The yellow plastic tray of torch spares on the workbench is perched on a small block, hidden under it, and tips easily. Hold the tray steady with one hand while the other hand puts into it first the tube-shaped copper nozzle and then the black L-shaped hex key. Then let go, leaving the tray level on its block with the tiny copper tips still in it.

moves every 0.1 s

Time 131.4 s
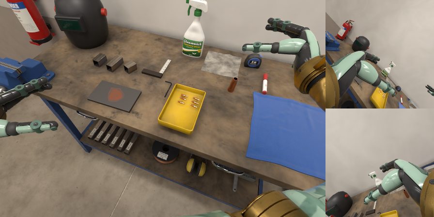C552 R549548331431516570570490571081t513490603i518589604m503590605e594588270 L454554294588504548548498412080t513510603i518411604m503411605e399565207

R500500498 L500500498
R500502498 L500502498
R500507498e500507500 L500508498e500507501
R499515499e500514501 L499515499e500515501
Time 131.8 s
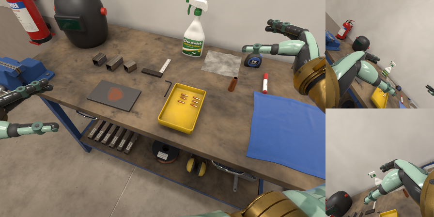C552 R549548331430516570569490571081t513490603i518589604m503590605e594587270 L454555294588504548548498412080t513510603i518411604m503411605e399565207

R499521499e500521500 L499521499e500520501
R500523499e500523498 L500524499e500521501
R500522498e500522498 L500523499e500521500
R500520498e500520500 L500520498e500520501
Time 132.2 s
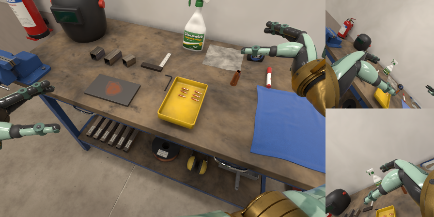C552 R549550331430516570569490571081t513490603i518589604m503590605e594588269 L454556294588504548548498412080t513510603i518411604m503411605e399565207

R500519498e500519500 L500519498e500519501
R500519498e500518500 L500519498e500518501
R500519499e500518500 L500519499e500518501
R500519499e500518501 L499519499e500518501
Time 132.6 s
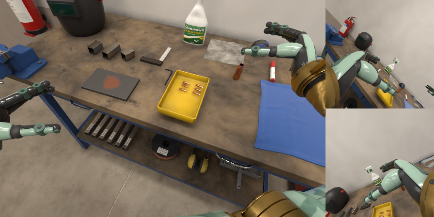C552 R549550331430516570569490571081t513490603i518589604m503590605e594588269 L454556294588504548548498412080t513510603i518411604m503411605e399565207

R500519499e500519501 L499519499e500519500
R499517498e500517502 L500518498e500519501
R499512498e500512503 L500513498e500516501
Re501506503 Le500508501
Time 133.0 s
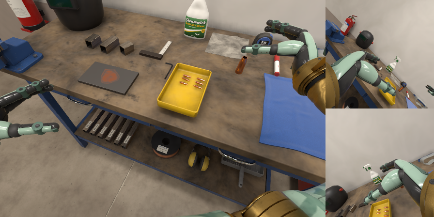C552 R549548331431516570569490571081t513490603i518589604m503590605e594588270 L454555294588504548548498412080t513510603i518411604m503411605e399566207

hold
hold
hold
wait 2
Rt515507502i501506498m500503500
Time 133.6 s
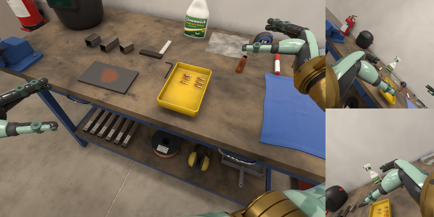C552 R549548331430516570569490571081t513490603i518589604m503590605e594588270 L454554294588504548548498412080t513510603i518411604m503411605e399566207

Rt540533497i502517491m500513497
Rt549558483i503524485m500523493
Rt531574466i504525480m500529487
Rt497569462m500521487
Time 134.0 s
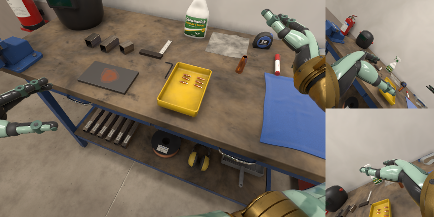C552 R549548331430516570569490571058t565542589i521612591m503613599e594588270 L454554294588504548548498412080t513510603i518411604m503411605e399566207

hold
Rt487517490i500503497m500508492
Rt494503501i501501499m500499501
Rt494495508i502493507m501459518
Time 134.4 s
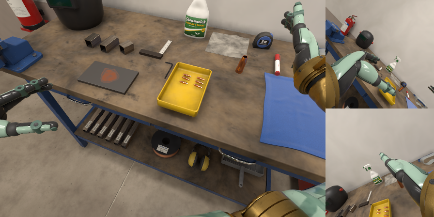C552 R549548331430516570569490571026t552584565i522618585m503626588e594588270 L454554294588504548548498412080t513510603i518411604m503411605e399566207

Rt489489513i502486511m501417502
Rt481485512i502482513m501419465
Rt479488507m501452451
Rt487491500i500490505m500488464
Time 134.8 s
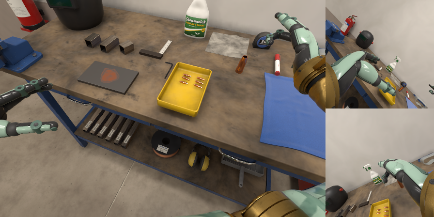C552 R549548331430516570569490571000t531572581i525601598m504535569e594588270 L454554294588504548548498412080t513510603i518411604m503411605e399566207

Rt496494499i499492504m500499486
hold
R499501500500500499500t500498500m500500498 L500501499t500496501i500504501m500504500
R496504505498499496500t500499500 L504503503501502501500t500488501i500512501m500512500
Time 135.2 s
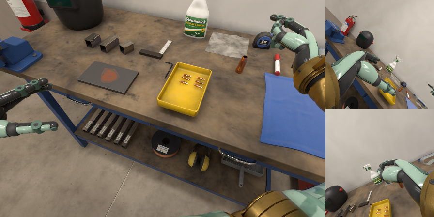C552 R549548331431516570569490571000t528567580i524593602m504534555e594588270 L454554294588504548548498412080t513509604i518412605m503411605e399566207

R492508510496497493500e502489501 L508506507501505503500t500489501i500513501m500512500
R487513517495496489500 L511509512501507504500t500488500i500511500m500512500
R484516522494495486500 L514511515502508505500t500489500i500510500m500512500
R482517524493495485500 L517513519502510506500t500489500i500511500m500512500
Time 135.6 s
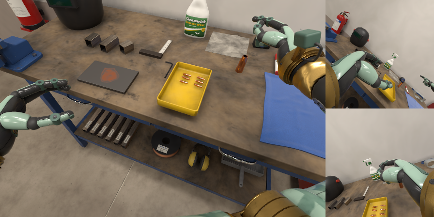C552 R544553339431533564563485576000t528566579i524593602m504534554e594581272 L459558299592509539539503408054t513494605i518428606m503427605e399562215

R481518524492495484500 L520516521503511507500t500488500i500511500m500512500
R481519524492495483500 L522517521503512507500t500489500i500510500
R481518524492494484500 L523517522503513507500t500495500i500506500m500505500
R481518523492494484500 L523516522503513507500t500497500m500504500
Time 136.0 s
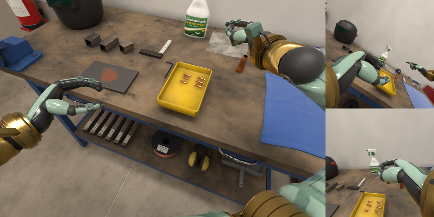C552 R536563350436556553552481583000t528566579i524593602m504534554e591571279 L469565308596517522520510403030t513482605i518440606m504439605e401561231

R481518524493495484500 L522516522503512508500t500499499i500503499m500501499
R481518524493495484500 L522517522503512508500t500494499i500505499m500503500
R480518524492495484500 L522517523503512508500t500498500i500500499m500501500
R480518524492495484500 L522516523503512508500i500498500
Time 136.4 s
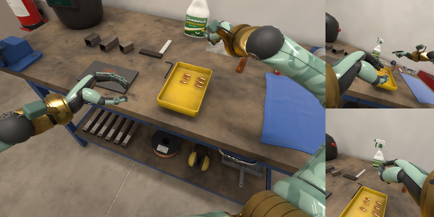C552 R528571360449576540541481589000t528566579i524593602m504534554e582561288 L480573318596528504499515401023t513479604i518444605m504442605e409558247

R480519524493494484500 L522516522503512507500
R480519524493494484500 L523517522503512507500t500501500
R480519524493495483500 L523517522503512508500
R480518524493495483500 L522516520503511508500
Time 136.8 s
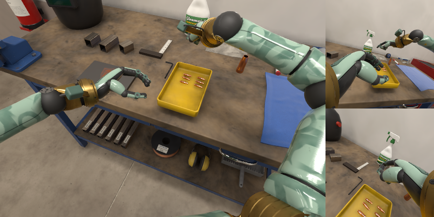C552 R521580370464589528530483594000t528566579i524593602m504534554e567554297 L489580326592537489481517403025t513480604i518441605m504442605e423559261

R480519523493495484500 L521515518503510507500
R481519521493495486500 L519515513502508505500
R484518518495496489500 L517515508502505503500
R489518510498497493500 L513513501502502502500
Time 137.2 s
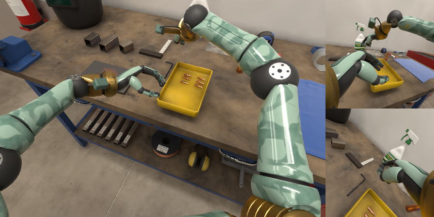C553 R513590381485598513519489598000t528566579i524593602m504534554e546555304 L498588333585546476465518408026t513480604i518441605m504442605e439565270

R494517502 L508511496
R499510498500500499500 L504506495500500500500
hold
L500500496
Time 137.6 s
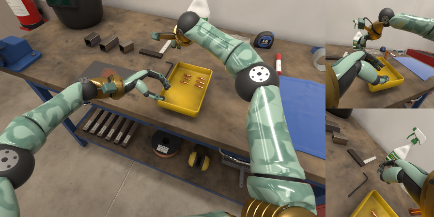C552 R512594383488599512517490598000t528566579i524593602m504534554e543558306 L501591334585547476464518409026t513480604i518441605m504442605e440567271

hold
hold
hold
hold
R500502497501497495500 L502503495t500498500
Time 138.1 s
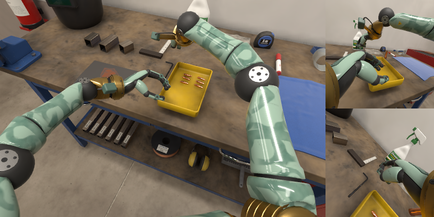C553 R512594383488599512517490598000t528566579i524593602m504534554e543558306 L501591333585547476464518409026t513480604i518441605m504442605e440567271

R500505498501494490500 L504506494t500494499i500503500m500502500
R500508499501493487500 L506508493t500499500i500499500m500501500
R500510500502492485500 L507510493t500496499i500502499m500502499
R500509500502491485500 L506511494t500500501i500502500m500501500
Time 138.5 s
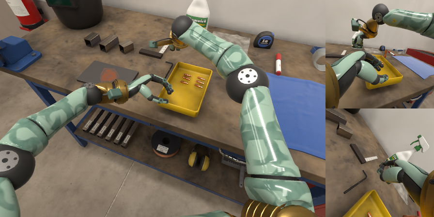C552 R512598384505599514505486599000t528566579i524593602m504534554e539560306 L504595332585547476464518409021t513477604i518442605m504443605e440568271

R500509499502491485500 L506510494t500498500i500501500
R500510499502492484500 L505509495t500495499i500503500m500502500
R501510499502492484500 L503509495t500501500i500501500m500501500
R501510499502491484500 L501509496
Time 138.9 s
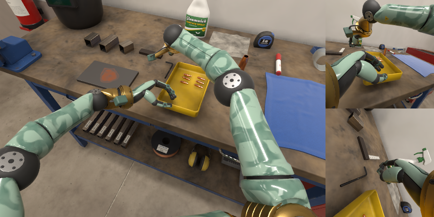C553 R513602386526595518488485598000t528566579i524593602m504534554e534563307 L506599331585547476464518409016t513474604i518445605m504445605e440571271

R500510499502491485500 L501508496i500499501
R501511498501492485500 L501506496
R501510498501492485500 L501505496t500497500i500503500m500503500
R501509498502492486500 L501504496i500502499m500501500
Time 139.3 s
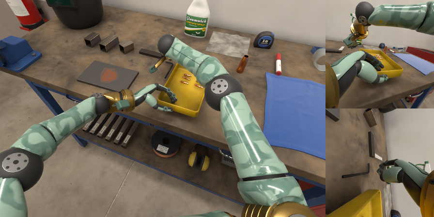C553 R514606388545586524473488595000t528566579i524593602m504534554e530566307 L506603331585547476464518409018t513476604i518445605m504445605e441573271

R501507497502493489500 L500502497t501493498i500504498m500502499
R501504496501496494500 L500501497t500499500i500501500m499500500
R501500495500499498500 Lt500497499i500502500m500501500
R501499495 Lt500495499i500503500m500502500
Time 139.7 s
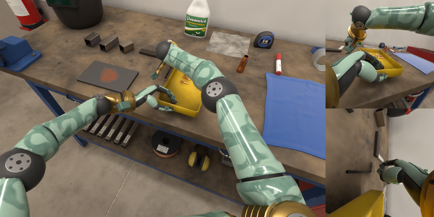C553 R514608388552581528465490593000t528566579i524593602m504534554e529568307 L507603331585547476464518409012t513472604i518448605m503447605e441574272

Lt500500501i500501501m500502501
Lt500499501i500502501m500504501
Lt500505501i500503500m500504500
Li500505500m500506500
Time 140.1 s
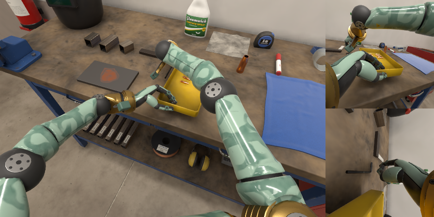C552 R514608388552581528465490593000t528566579i524593602m504534554e529568307 L507603331585547476464518409008t513471604i518451605m503451606e441574272

Li500505500m500506500
Li500505500m500505500
Lt500499500m500501500
Lt500494499i500503499m500501499
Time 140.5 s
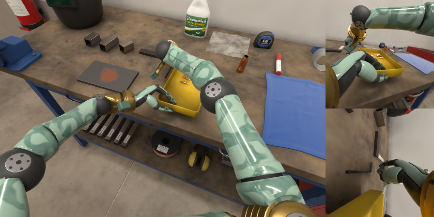C553 R514608388552581528465490593000t528566579i524593602m504534554e528568307 L507603331585547476464518409006t513474604i518455606m503456606e441574272

Lt500491498i500504498m500502499
Lm500502499
Lt500493498i499505498m500502499
hold
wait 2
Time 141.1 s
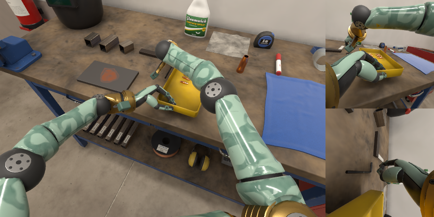C553 R514608388552581528465490593000t528566579i524593602m504534554e529568307 L507603331585547476464518409000t513470604i517457605m503458605e441574272

Lm500502499
L499499495
L499499494
L499499494
hold
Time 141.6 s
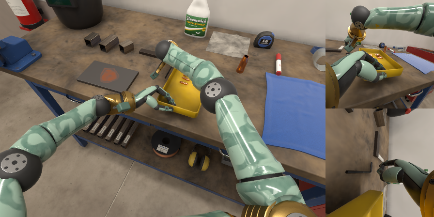C553 R514608388552581528465490593000t528566579i524593602m504534554e528568307 L507603330585547476464518409000t513470604i517457605m503458604e440573271

hold
R502503495499501505500
R503508497497502510500
R504511497497502512500
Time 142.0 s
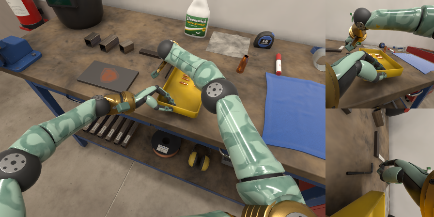C552 R514610389546585525468490594000t528566579i524593602m504534554e529569307 L507603330585547476464518409000t513470604i517457605m503458604e440573271

R504512497498501510500
R503511496498501506500
R500509494499501503500
R495505491500503501500
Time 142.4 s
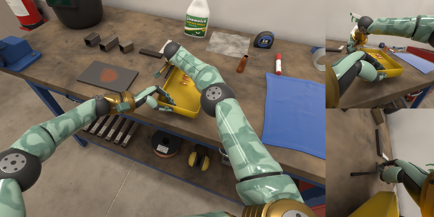C553 R514615389537590522470489595000t528566579i524593602m504534554e529572307 L506603330585547476464518409000t513470604i517457605m503458604e440573271

R491501489501506502500
R487500486501508503500
R484500484501510503500i501499500
R485500483501510503500
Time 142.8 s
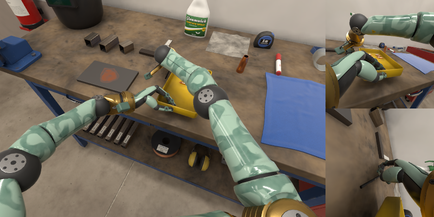C553 R508616386536591519482487598000t528566579i524593602m504534554e524573306 L506603330585547476464518409000t513470604i517457605m503458604e440573271

R488501482501509502500i501500499
R492500483501508502500
R495500484500507502500
R500500487500507501500i500499500
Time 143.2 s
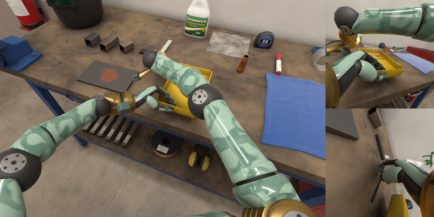C552 R504616381535592515495486599000t528566579i524593601m504534554e523571305 L507603330585547476464518409000t513470604i517457605m503458604e440573271

R504500489500507501500i500500501
R507500491500507502500
R509499494501508502500i500499501
R509500495501509502500
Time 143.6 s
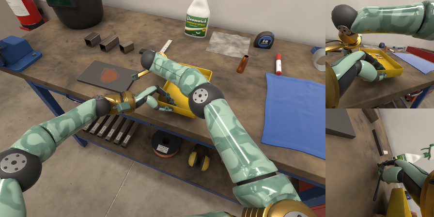C552 R506616380535593512507485599000t528566579i525593602m504534554e523571305 L507603330585547476464518409000t513470604i517457605m503458604e440573271

R508500494500509502500
R507500491500508501500
R506500489501506501500
R505499488501506501500
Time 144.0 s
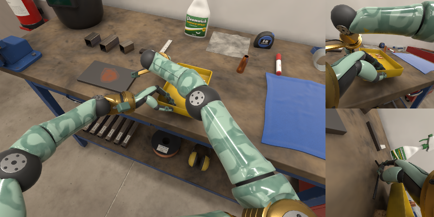C552 R508616378533594509519485597000t528566579i525593602m504534554e522571305 L507603330585547476464518409000t513470604i517457605m503458604e440573271

R502499487500506502500i499498500
R498500487500506502500
R495500487500505502500
R491499489500504502500i500499501
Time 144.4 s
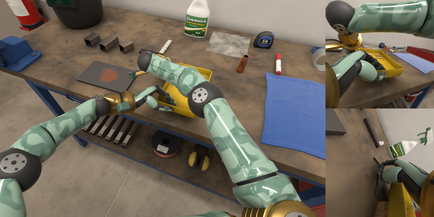C552 R507616375531595506527485595000t528566579i524592602m504534554e522569305 L507603330585547476464518409000t513470604i517457605m503458604e440573271

R489499491500503503500i500498501
R488500493500501504500i500499501
R487500493499499506500i501500500
R487499493499494508500
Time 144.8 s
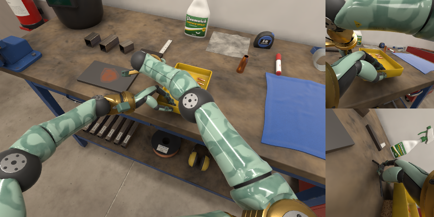C552 R501616374525597505530487594000t528566579i523592602m504534554e517571303 L507603330585547476464518409000t513470604i517457605m503458604e440573271

R488499492499490509500i501500500
R490499492498487510500
R491498492497485510500
R493498493497485509500
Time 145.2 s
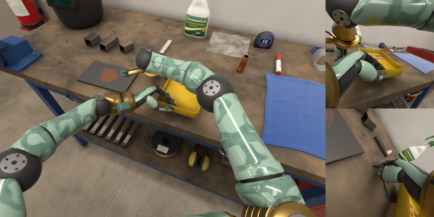C552 R495616372510599506514493599000t528566579i524593602m504534554e528565306 L507603330585547476464518409000t513470604i517457605m503458604e440573272

R495498494498488508500
R497494495499493505500
R499488496
R501482496501502502500
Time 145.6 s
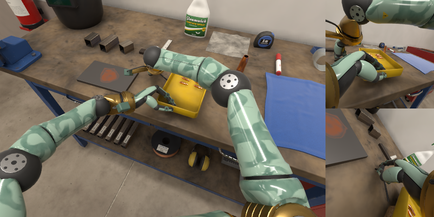C552 R493613371502600505502495600000t528566579i524592602m504534554e533562306 L507603330585547476464518409000t513470604i517457605m503458604e440573271

R502478495502505504500
R504476494504508506500
R506477493505510508500
R506477493505510509500
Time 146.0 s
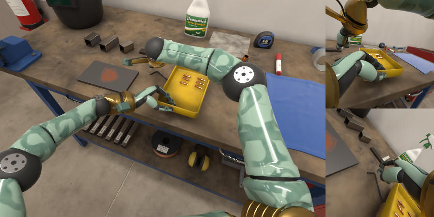C552 R494604370495599509512491599000t528566579i524592602m504534554e538557305 L507603330585547476464518409000t513470604i517457605m503458604e440573271

R506477493505510508500
R505479493505510507500
R505484493504508506500
R503491495502504504500
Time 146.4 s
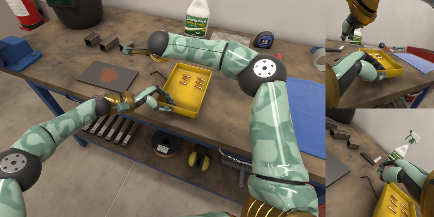C552 R496595368486597518527486595000t528566579i524592602m504534554e542552303 L506603330585547476464518409000t513470604i517457605m503458604e440573271

hold
hold
hold
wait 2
R500499497
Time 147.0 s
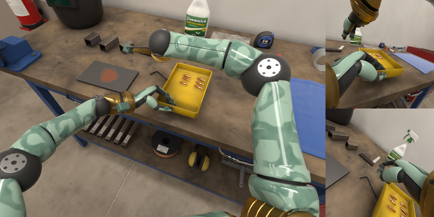C552 R497594368484597519530486594000t528566579i524592602m504534554e543551303 L507603330585547476464518409000t513470604i517457605m503458604e440573271

R500499496
hold
R500500497
hold
hold
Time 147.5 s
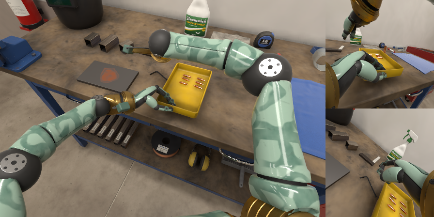C552 R497594367484597519530486594000t528566579i524592602m504534554e543551303 L506603330585547476464518409000t513470604i517457605m503458604e440573271

R502507498497500496500
R505514498494499492500
R506519498491499489500
R507522498489499487500
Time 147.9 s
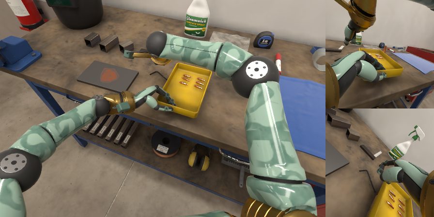C552 R499600367496600509527493596000t528566579i524592602m504534554e540553304 L506603330585547476464518409000t513470604i517457605m503458604e440573271

R507523498489499487500
R506522498490498488500
R505521497493499491500
R503519497496499495500
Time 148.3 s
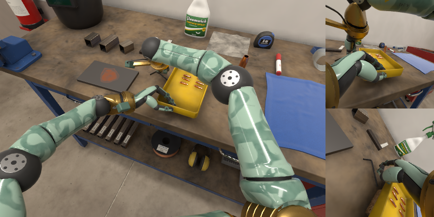C553 R502610367511599495525502597000t528566579i524592602m504534554e532559305 L507603330585547476464518409000t513470604i517457605m503458604e440573271

R502516497
R500512496500500499500
R494506495
R487501494
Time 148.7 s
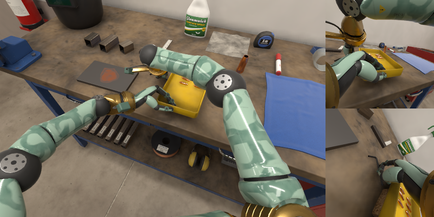C552 R501614366513599494525502597000t528566579i524592602m504534554e530562306 L507603330585547476464518409000t513470604i517457605m503458604e440573271

R483500493
R482500493
R483500493
R486499493
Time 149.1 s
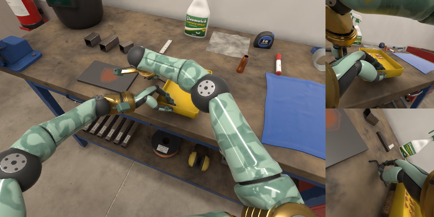C552 R493614365513599494525502597000t528566579i524592602m504534554e523564304 L507603330585547476464518409000t513470604i517457605m503458604e440573271

R492493494
R499485495501501501500
R504479496503503503500
R507476498505505505500
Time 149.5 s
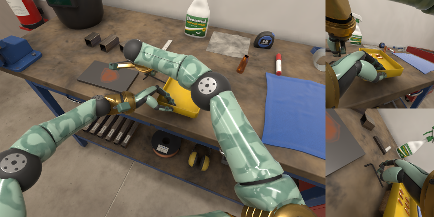C552 R492609364511599496527501596000t528566579i524592602m504534554e523561304 L507603330585547476464518409000t513470604i517457605m503458604e440573271

R510475499507507508500
R512474499508509509500
R514475499508510510500
R514476499508510510500
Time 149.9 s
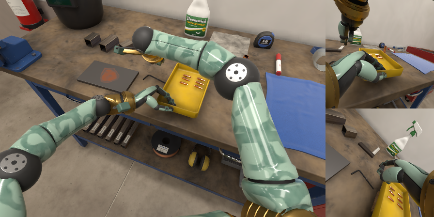C552 R497597365496600508541494591000t528566579i524592602m504534554e532553303 L507603330585547476464518409000t513470604i517457605m503458604e440573271

R512478500508509508500
R509483500507507507500
R505490499504504504500
hold
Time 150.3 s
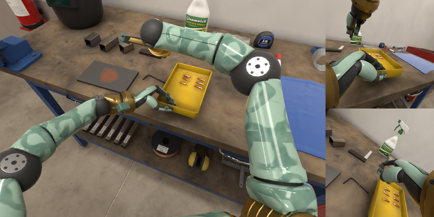C552 R500590367489598517549491586000t528566579i524592602m504534554e538549302 L506603330585547476464518409000t513470604i517457605m503458604e440573272

hold
hold
R500500497
Rt500494506i499500500m500499503
Rt498477519i497499501m500500518
